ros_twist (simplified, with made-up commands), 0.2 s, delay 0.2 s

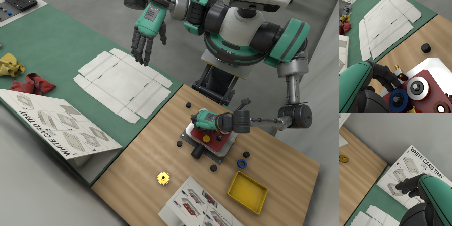R 463 -179 360, 0 0 -100, 100 0 0, 96, tips 15 -12 123, 21 106 124, 4 106 125, -13 107 122, -28 104 102. L 481 74 94, 0 0 -100, 7 100 0, 47, tips 15 -16 124, 24 -78 125, 6 -78 125, -10 -40 66, -22 -39 59. Base. Camera 833 103 766, -42 -24 -87, -54 84 3

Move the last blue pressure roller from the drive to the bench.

right_twist: {linear: {x: 0.000, y: 0.000, z: 0.000}, angular: {x: 0.00, y: 0.00, z: 0.00}}
right_gripper: {position: 0.096}
right_thumb: {thumb_x: 0.000, thumb_y: 0.000, thumb_z: 0.000}
right_index: {index_x: 0.000, index_y: 0.000, index_z: 0.000}
right_middle: {middle_x: 0.000, middle_y: 0.000, middle_z: 0.000}
right_ring: {ring_x: 0.000, ring_y: 0.000, ring_z: 0.000}
right_little: {little_x: 0.000, little_y: 0.000, little_z: 0.000}
left_twist: {linear: {x: 0.000, y: 0.000, z: 0.006}, angular: {x: 0.00, y: 0.00, z: 0.00}}
left_gripper: {position: 0.037}
left_thumb: {thumb_x: 0.000, thumb_y: -0.007, thumb_z: 0.000}
left_index: {index_x: 0.000, index_y: 0.013, index_z: 0.000}
left_middle: {middle_x: -0.001, middle_y: 0.013, middle_z: 0.000}
left_ring: {ring_x: 0.000, ring_y: 0.000, ring_z: 0.000}
left_little: {little_x: 0.000, little_y: 0.000, little_z: 0.000}
cmd_vel: {linear: {x: 0.000, y: 0.000}, angular: {z: 0.00}}
